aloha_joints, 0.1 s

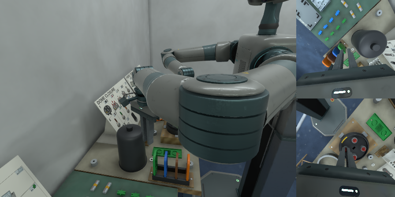R joints 84 19 -101 134 -103 85 -7, 366 -30 109, 0 0 -100, 83 56 0, 6. L joints 99 58 -103 123 -88 83 -60, 501 299 192, 0 0 -100, 83 -56 0, 16. Torso joints 742. Base. Camera 373 785 601, 22 -88 -41, -97 -22 -4
[1.736, 1.010, -1.796, 2.143, -1.543, 1.448, -1.045, 0.13, 1.459, 0.324, -1.757, 2.338, -1.805, 1.485, -0.128, 0.05, 0.742, 0.000, 0.000, 0.000]

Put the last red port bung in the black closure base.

[1.736, 1.010, -1.796, 2.142, -1.543, 1.448, -1.044, 0.13, 1.459, 0.325, -1.756, 2.340, -1.803, 1.486, -0.127, 0.17, 0.742, 0.000, 0.000, 0.000]
